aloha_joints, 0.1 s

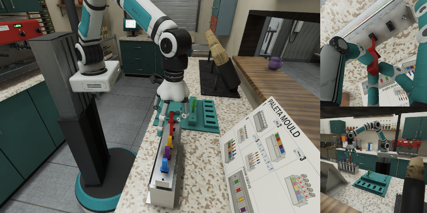R joints 46 30 90 0 60 -35, 463 -422 225, 0 0 -100, 98 -21 0, 13, tips 0 -14 132, 89 -29 145, 9 12 132, -9 11 132, -90 -29 145. Torso joints 792. Base. Camera 403 -874 561, 3 84 -54, 100 -4 0
[0.809, 0.526, 1.564, 0.002, 1.047, -0.602, 0.08, 0.000, -0.014, 0.132, 0.089, -0.029, 0.145, 0.009, 0.012, 0.132, -0.009, 0.011, 0.132, -0.090, -0.029, 0.145, 0.792, 0.000, 0.000, 0.000]

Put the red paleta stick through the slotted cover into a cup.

[0.809, 0.527, 1.568, 0.002, 1.041, -0.603, 0.00, 0.000, 0.001, 0.120, 0.089, -0.029, 0.145, 0.001, -0.001, 0.121, -0.001, -0.001, 0.121, -0.089, -0.029, 0.145, 0.792, 0.000, 0.000, 0.000]
